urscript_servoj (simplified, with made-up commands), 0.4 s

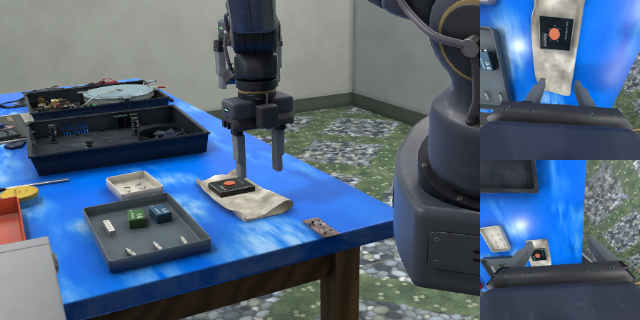R joints 4 43 -20 76 -6 56 26, 542 -372 176, 0 0 -100, -66 -75 0, 110. L joints -28 76 20 75 -46 53 29, 438 -153 69, 1 0 -100, -67 -74 0, 58. Torso joints 415. Camera 70 742 389, 39 -87 -30, -92 -40 -5
right: servoj([0.0726, 0.7428, -0.3562, 1.3331, -0.1074, 0.9814, 0.4540])
right: rq_move(1)
left: servoj([-0.4883, 1.3180, 0.3434, 1.3078, -0.8093, 0.9329, 0.5020])
left: rq_move(121)
set_torso([0.415])

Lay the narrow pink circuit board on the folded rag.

left: servoj([-0.5319, 1.1791, 0.2798, 1.6937, -0.8697, 0.7299, 0.6825])
left: rq_move(149)
